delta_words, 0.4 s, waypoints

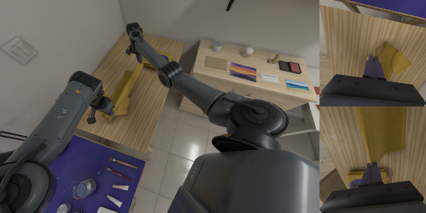R -144 568 639, 1 100 0, -95 1 31, 5. L -281 568 225, -1 100 0, -95 -1 31, 4. Base. Head -56 65. Camera 736, 0 90 43, 100 0 0

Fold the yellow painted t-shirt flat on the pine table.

R up 36 tipaway 0 close 1 L up 36 tipright 1 close 3 B500500500
